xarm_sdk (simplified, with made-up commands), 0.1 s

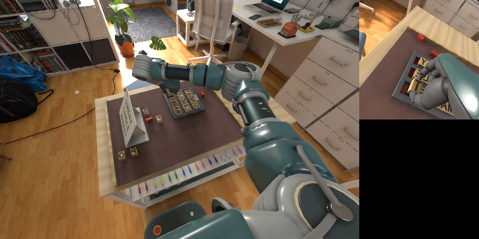R 623 -174 69, 21 -1 -98, -1 -100 0, 14, tips 15 27 124, 15 66 125, 7 45 63, -10 42 56, -22 42 51. Base. Camera 122 -29 549, 54 -21 -81, -36 -93 0
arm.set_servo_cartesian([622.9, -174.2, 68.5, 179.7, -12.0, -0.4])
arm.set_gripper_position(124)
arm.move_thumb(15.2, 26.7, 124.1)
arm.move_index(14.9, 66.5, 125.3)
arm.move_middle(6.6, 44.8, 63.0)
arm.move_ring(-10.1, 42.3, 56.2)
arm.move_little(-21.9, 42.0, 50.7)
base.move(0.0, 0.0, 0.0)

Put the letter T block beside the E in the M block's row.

arm.set_servo_cartesian([623.2, -173.7, 61.9, 179.8, -12.0, 0.0])
arm.set_gripper_position(3)
arm.move_thumb(16.2, 39.8, 121.0)
arm.move_index(16.8, 53.4, 122.0)
arm.move_middle(6.6, 44.9, 63.0)
arm.move_ring(-10.5, 42.0, 56.7)
arm.move_little(-21.5, 42.2, 50.4)
base.move(-0.1, 0.1, 0.0)
